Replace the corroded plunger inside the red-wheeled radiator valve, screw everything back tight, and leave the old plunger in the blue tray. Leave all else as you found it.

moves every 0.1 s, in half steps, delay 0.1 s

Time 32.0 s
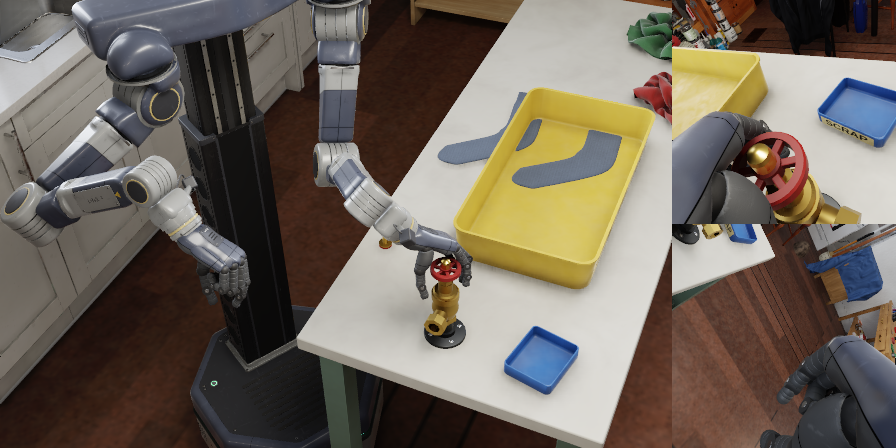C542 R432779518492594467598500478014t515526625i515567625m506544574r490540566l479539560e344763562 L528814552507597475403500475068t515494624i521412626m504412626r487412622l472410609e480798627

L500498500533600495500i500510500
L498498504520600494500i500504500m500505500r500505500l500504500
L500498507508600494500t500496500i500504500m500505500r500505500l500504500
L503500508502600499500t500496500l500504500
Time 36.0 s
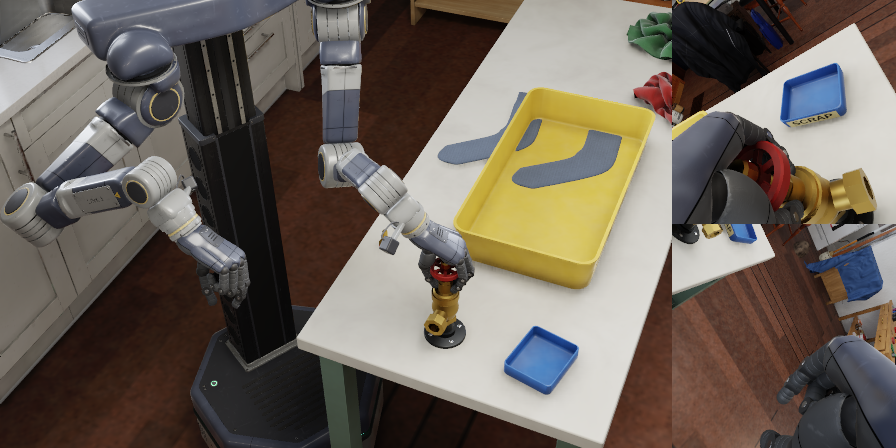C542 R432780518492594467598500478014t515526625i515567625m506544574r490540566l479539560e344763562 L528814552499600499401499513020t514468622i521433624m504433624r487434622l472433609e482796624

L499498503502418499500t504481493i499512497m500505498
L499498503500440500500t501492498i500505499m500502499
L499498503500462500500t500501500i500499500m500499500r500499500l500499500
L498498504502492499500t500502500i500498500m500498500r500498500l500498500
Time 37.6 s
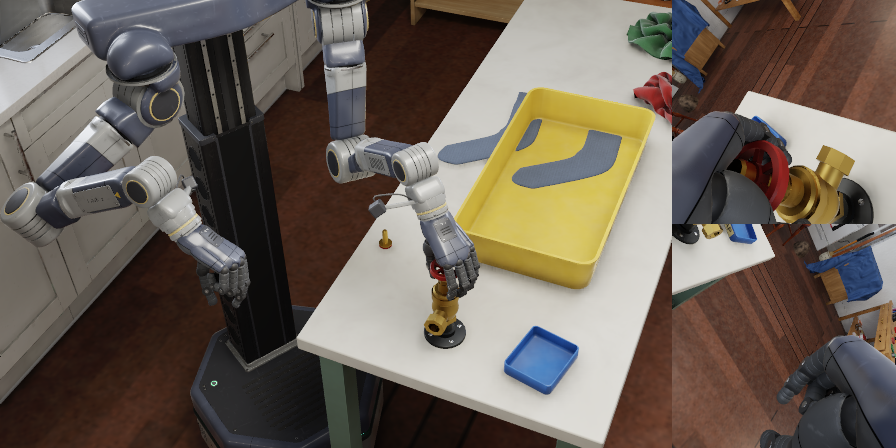C542 R432780518492594467598500478014t515526625i515567625m506544574r490540566l479539560e344763562 L528814553500600501461500592048t515484624i521421625m504422625r487421622l472419609e488801636

L505500504499612503500
L504498502498612501500
L506498501500610500500t500497500i500503500m500503500r500504500l500503500
L504498502500610500500t501492499i500504500m500502500
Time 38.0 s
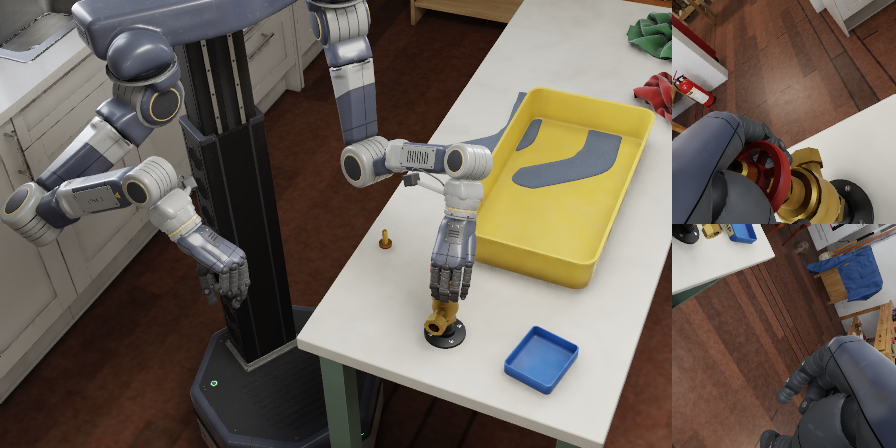C542 R432780518492594467598500478014t515526625i515567625m506544574r490540566l479539560e344763562 L529814553500600500542500591048t515484624i521422625m504422625r487421622l472419609e498796626

L504498502500608500500t500498500i500502500m500502500r500502500l500502500
L504498502500592500500t500492500i500509500m500509500r500505500l500509500
L502498503498570501500t500496500i500503500m500502500r500505500l500506500
L501498504498540501500t502480495i499510498m500505498r500505500l500505500
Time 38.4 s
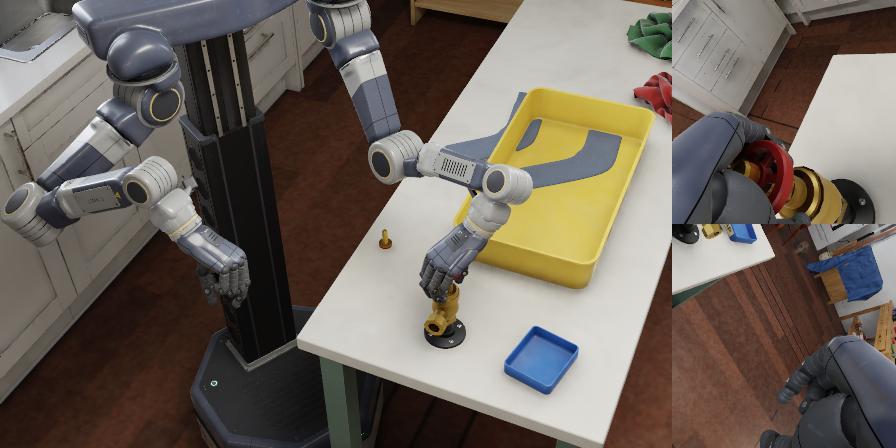C542 R432780518492594467598500478014t515526625i515567625m506544574r490540566l479539560e344763562 L529814552500600501594500535039t515479624i521426625m504426625r487425622l472423609e512784615

Lt503468488i499515495m500506497r500503500
Lt504465485i499519494m500509497
Lt503470487
L498498501500496500500t503471488i499518495m501508498r500504500l501504500
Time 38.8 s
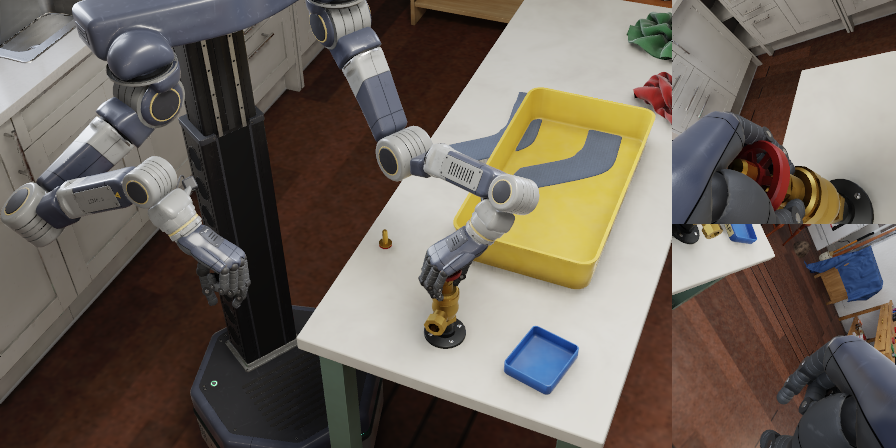C542 R432780518492594467598500478014t515526625i515567625m506544574r490540566l479539560e344763562 L530814553500600501598500518020t516468622i521433623m504432623r487430622l472428609e515781613

L497498499500476500500t502479492i499514497m501506499
L497498499498452501500t502476491i499516497m501507499
L498498501498422501500t503472488i499517495m500507498
L498498501500400500500t503470487i499518495
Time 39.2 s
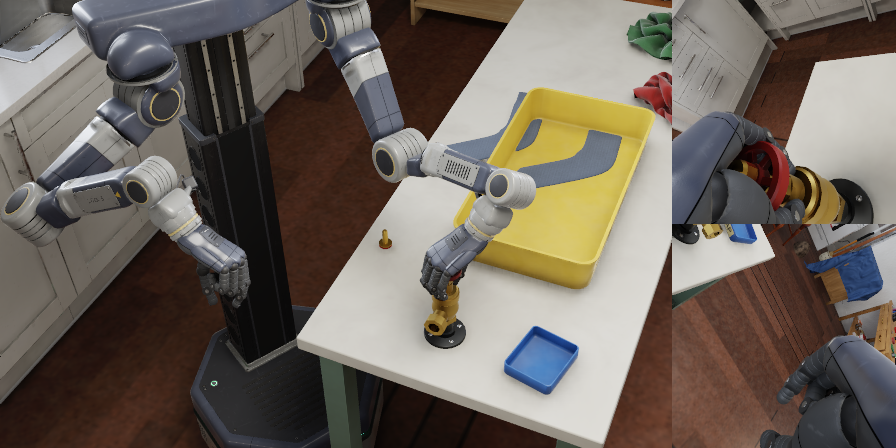C542 R432779518492594467598500478014t515526625i515567625m506544574r490540566l479539560e344763562 L530814553500600500594500535020t515468622i521433624m504433624r487434622l473432609e512785615

L498498501500390500500t503472489i500515496e429554549
L498498501500388500500t502474490i500514496
L498498501500388500500t502476491i499513497m500506498
L498500501498388501500t502477491m500505498
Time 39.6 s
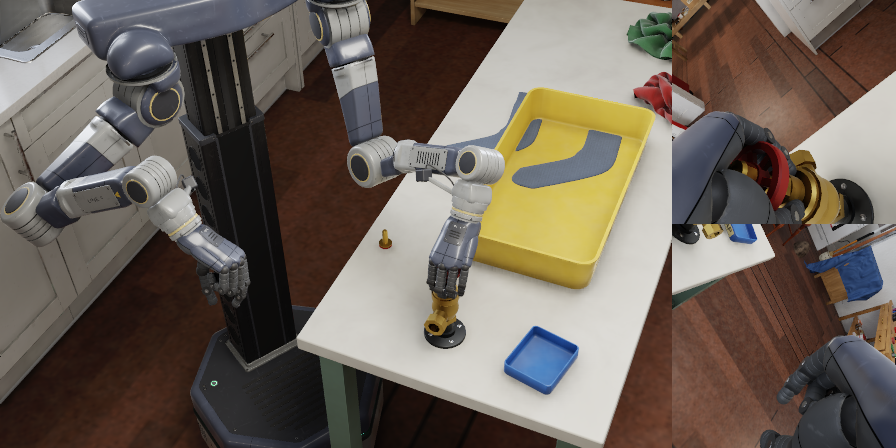C542 R432780518492594467598500478014t515526625i515567625m506544574r490540566l479539560e344763562 L529814553500600501542499591020t515469623i522434624m504433624r487434622l473432609e498796626

L498500501498388501500t502478492i499512497
L500498500500388500500t502479493i499511497
L500500500500390500500t503480493i499512497
L500500500500388500500
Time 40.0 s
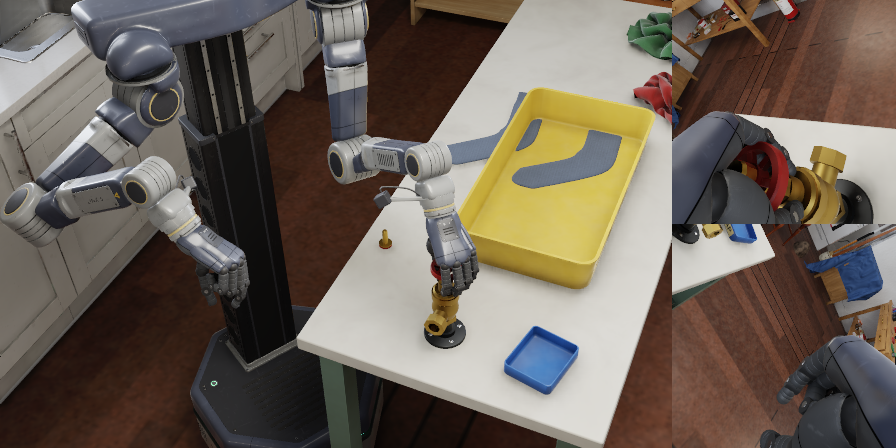C542 R431780518492594467598500478014t515526625i515567625m506544574r490540566l479539560e344763562 L528814552500600501461499592020t514469622i521434624m504433624r487434622l473432609e488801635

L501498502500388500500t503479493
L501500502499388498500t504477492i499513496m501506498
L501500502500388500500t504476491i499514496m501507498
L502498503500390500500
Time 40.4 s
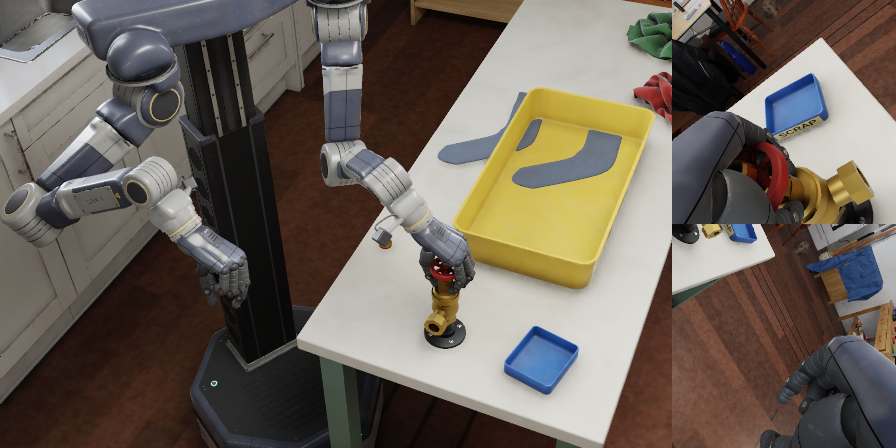C542 R432780518492594467598500478014t515526625i515567625m506544574r490540566l479539560e344763562 L528814551500600500406500533020t514469623i521434624m504433624r487434622l473432609e483798628

L501498504500402500500
L501498504500420500500t503480493i499511497m500506498
L499498506500440500500t501492498i500504499m500502499e493458450
L499498506500460500500t500501500i500499500m500499500r500499500l500499500
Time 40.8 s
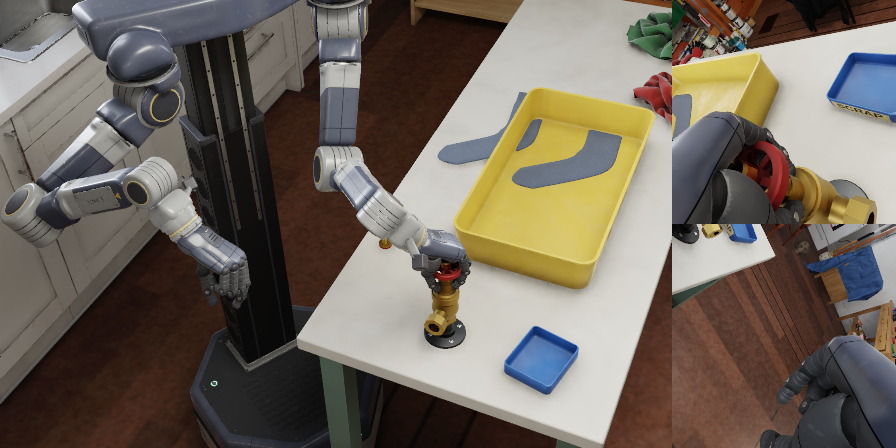C542 R432780517492594467598500478014t515526625i515567625m506544574r490540566l479539560e344763562 L529814551500600499407500462020t515469622i521434624m504433624r487434622l473432609e481788613

L498498504500490500500t500502500i500498500m500498500r500498500l500498500
L496500505500520500500t500503500i500498500m500497500r500496500l500496500
L497500507500546500500t500503500i500497500m500496500r500495500l500495500
L499500506501566502500t500512501i500491501m500492501r500489500l500489500
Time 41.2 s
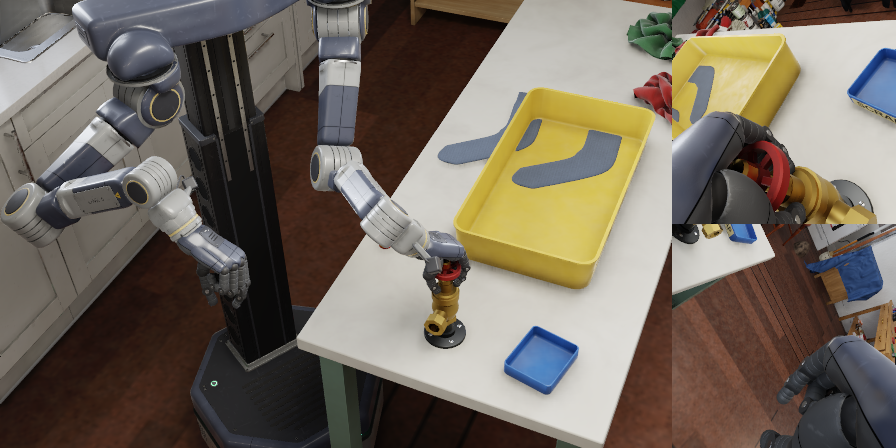C542 R432780518492594467598500478014t515526625i515567625m506544574r490540566l479539560e344763562 L529814551501600499412500453026t515471623i521430624m504431624r487432622l473430609e480786610

L498500504500586500500t500515501i499489501
L499500506500602500500t500510501i499489501m500495501
L500500507500610500500i499493500
L502500506498612501500i500498500
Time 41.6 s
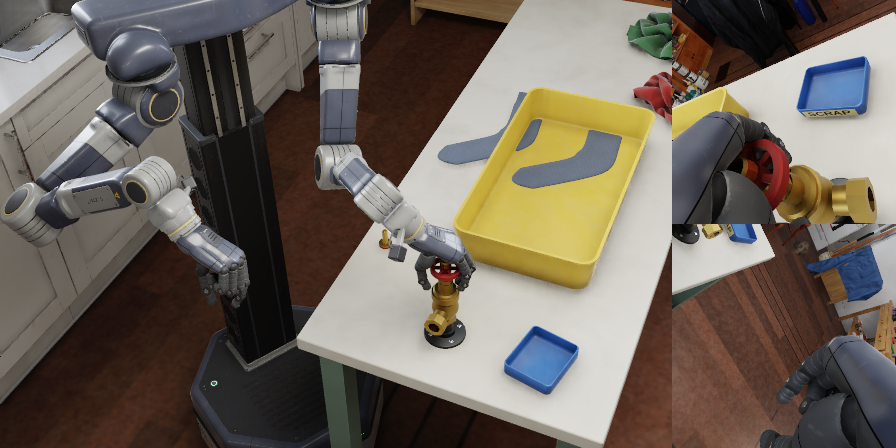C542 R431780518492594467598500478014t515526625i515567625m506544574r490540566l479539560e344763562 L528814552500600500401500513049t515485624i521418625m504423625r487422622l473420609e481796624

L502500506498610501500i500505500
L503500505500610500500
L503498505498610501500
L503498505498610501500
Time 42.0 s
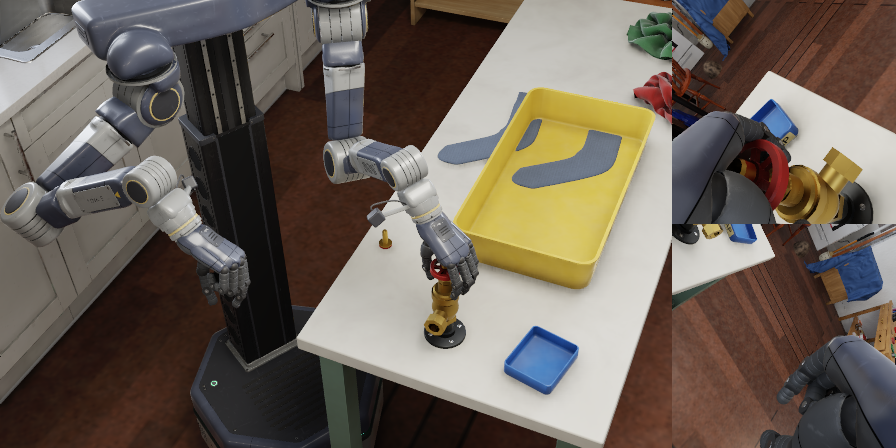C542 R432779518492594467598500478014t515526625i515567625m506544574r490540566l479539560e344763562 L528814552500600501443499582049t515485624i521420625m504422625r487421622l473419609e486801635

L505498504498610501500
L507498503498612501500
L507498503498612501500e556464439
L504498502498610501500t500497500i500503500m500503500r500503500l500502500
